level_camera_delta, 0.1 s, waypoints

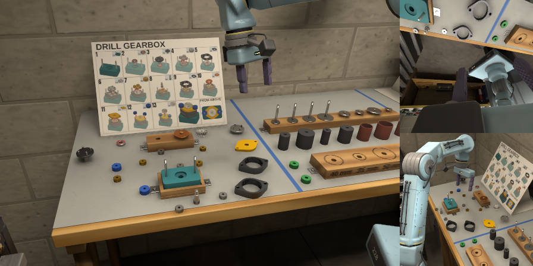R 105 253 647, 17 97 -20, 78 0 63, 72. Base. Camera 506, 1 50 87, 100 -1 0

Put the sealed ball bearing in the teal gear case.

R417506460493521497500
